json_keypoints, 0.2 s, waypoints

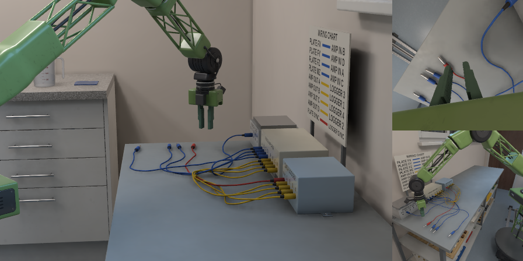R 1006 113 67, 1 0 -100, 31 -95 0, 24. Base. Camera -442 -1418 538, 66 72 -22, 74 -68 -1
{"arm": {"points": [1005.7, 112.8, 187.3, 999.7, 133.3, 67.2, 1013.3, 91.9, 67.4]}, "base": [0.0, 0.0, 0.000]}

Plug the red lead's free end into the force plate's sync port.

{"arm": {"points": [984.7, 132.9, 177.3, 973.1, 151.6, 57.3, 995.7, 114.3, 57.3]}}
